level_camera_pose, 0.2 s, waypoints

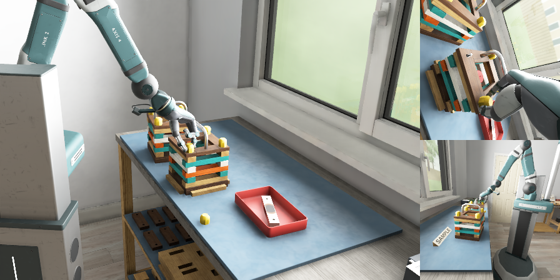R -48 540 1253, 28 92 -26, 69 0 72, 11, tips 15 28 124, 16 65 125, 6 44 70. Base. Camera 714, 1 38 92, 100 -3 0
R488635563528592474569500572011t500500500i500500500m500500500 B500500500

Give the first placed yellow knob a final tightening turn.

R488635563520595478577499564000t501510498i501492498m500500497
